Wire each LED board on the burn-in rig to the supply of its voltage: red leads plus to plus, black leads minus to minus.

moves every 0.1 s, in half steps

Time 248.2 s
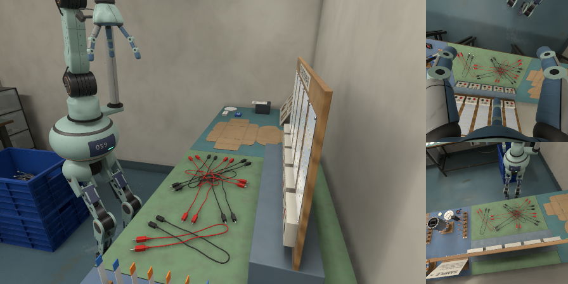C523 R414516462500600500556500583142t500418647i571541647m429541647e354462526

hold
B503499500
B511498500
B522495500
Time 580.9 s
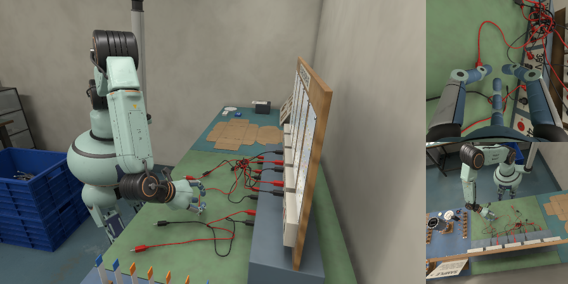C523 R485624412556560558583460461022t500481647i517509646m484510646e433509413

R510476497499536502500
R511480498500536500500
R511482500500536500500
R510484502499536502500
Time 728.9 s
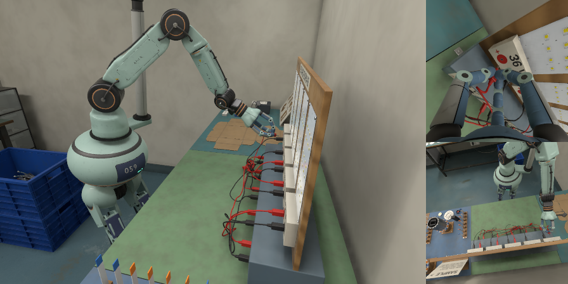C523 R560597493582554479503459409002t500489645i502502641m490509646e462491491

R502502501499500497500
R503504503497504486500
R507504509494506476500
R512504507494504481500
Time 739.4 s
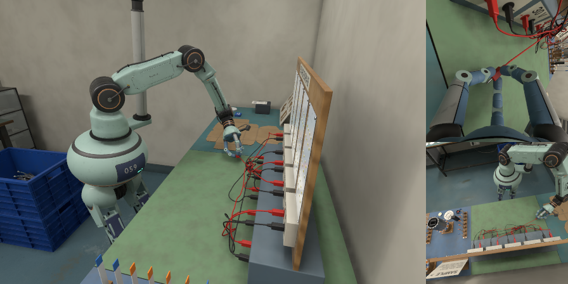C523 R523631507520558421423459450011t500489645i512508647m489508645e471524525

R496498516
R497498518
R497498518
R499500502500500500500
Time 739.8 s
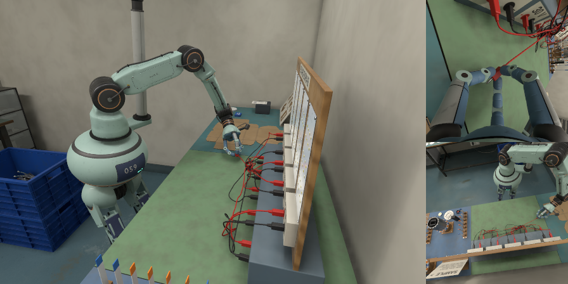C523 R523631509520558421423460450011t500489645i512508647m489508645e470524526

R501502498
hold
hold
R500500504t501518489i467482471
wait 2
R500500506
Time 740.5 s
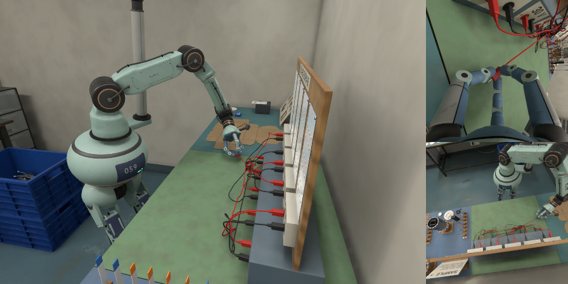C523 R523631508520558421423459450011t500489645i512508647m489508645e471524525

R501500509
R500500511
R498502512
R498500512
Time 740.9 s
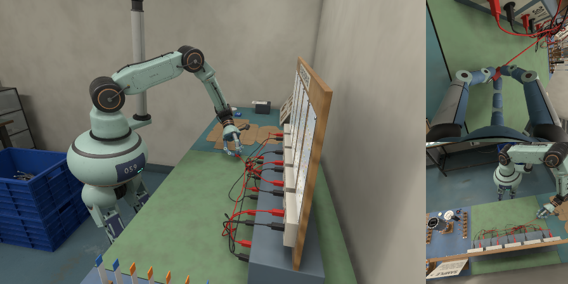C523 R523631509520558421423459450011t500489645i512508647m489508645e471524526

R500500513
R500500513
R499500515t501518490i467482470m524481481
R499500515
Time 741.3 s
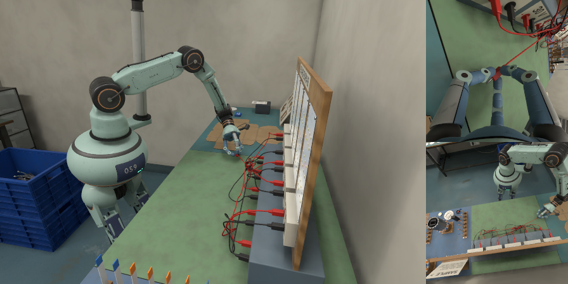C523 R523631510520558421423459451011t500489645i512508647m489508645e470524527

R500500500500500500500
hold
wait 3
Rt501518490
R500500504502500501500t501516491i468483472m523483483
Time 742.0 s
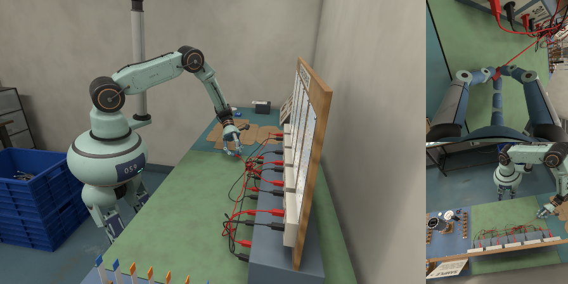C523 R523631509520558421423459451011t500488645i512508647m488508645e471524526

R498498495508510501500t501514492i470484474m520484485
R494498483516522502500t501513493i472485476m518485487
R490500469518528503500t501512494i473486478m517486488
R488502457518528503500t501512494i474487479m517487489
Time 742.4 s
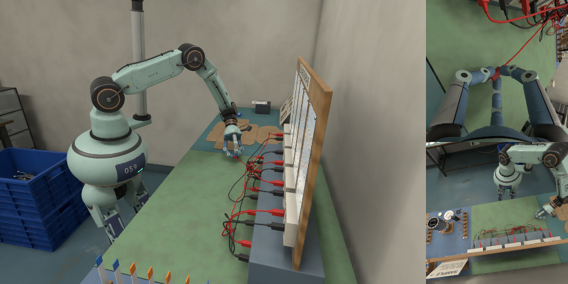C523 R521631506509565425417463458011t500488645i512507646m488507645e472522521

R489504455517528500500t501509496i477489483m514489492
R488508459517526500500t501508496i485493489m511491493
R491508467517524500500t501507497i487493491m510492495
R494508476513522499500t501507496i487494491m510492494
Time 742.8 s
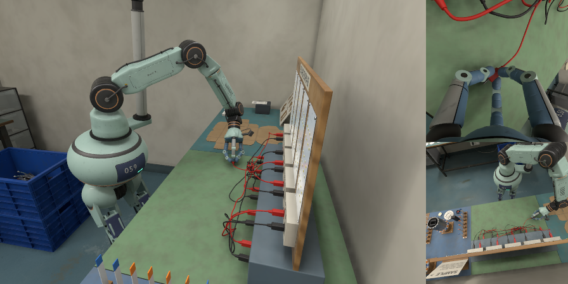C523 R518633497494575435410468472010t500486646i509506644m487506646e474518512

R498510489509514499500t501508496
R500512496t501508496i488494492
R500512500t501508496
R500510500t501506497i491495494m508494495
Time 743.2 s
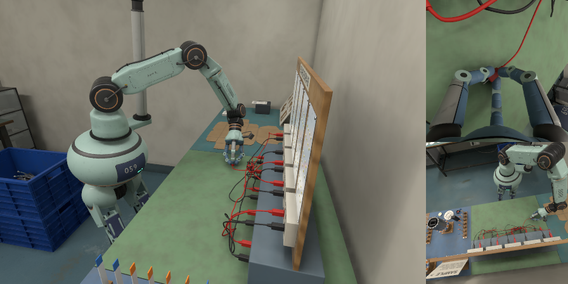C523 R518636496491577437409468475010t500486646i509506644m487506646e475519510

Rt500502499i497498498m503498499
Rt500499500i501501500m499501500
Rt500497500i503502500m497501500
hold
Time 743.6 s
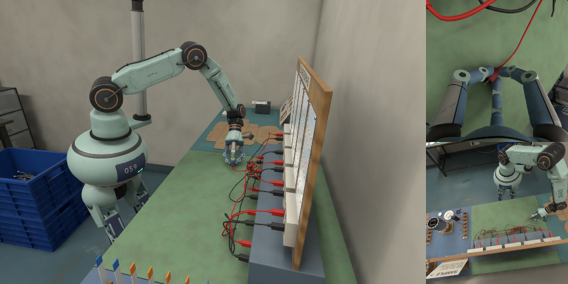C523 R518636496491577437409468474014t500484646i510506644m485508646e475519510

hold
Rm499500500
hold
R501496503t500499500
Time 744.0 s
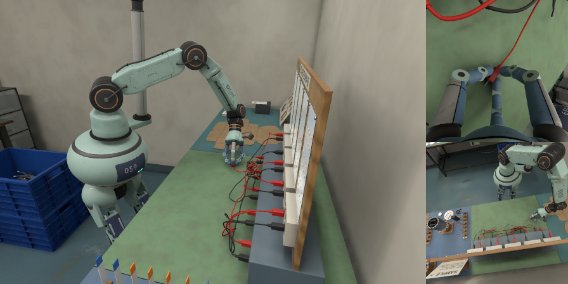C523 R518636496491577437409468474016t500484646i512507644m484508646e475519510

R500486504
R502472507
R500452511
R501436513
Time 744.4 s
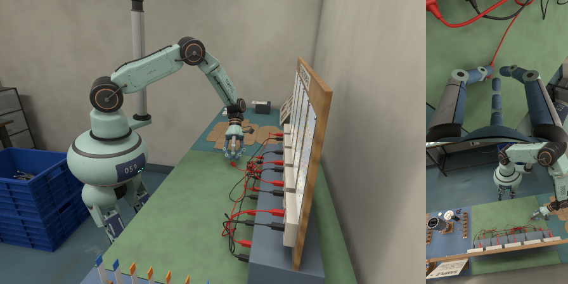C523 R518628498491577437409469474017t500483646i512507644m484508646e473515510

R502456507t500499500i502501501
Rt500499501i503502502m500501501
R500500500i504502502
Rt500499501m500501501
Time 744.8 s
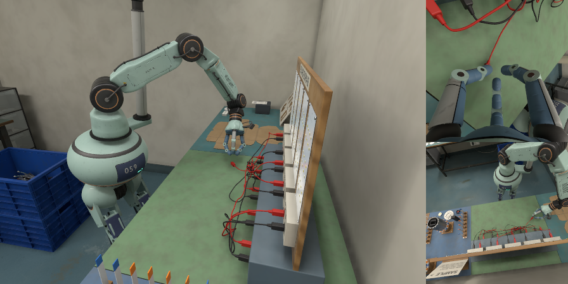C523 R518624498491577437409468474020t500482646i515509646m484509647e472511510

R500500500500498500500m500501500
R500498500498484499500
R498496499498470499500
R498494499497464501500
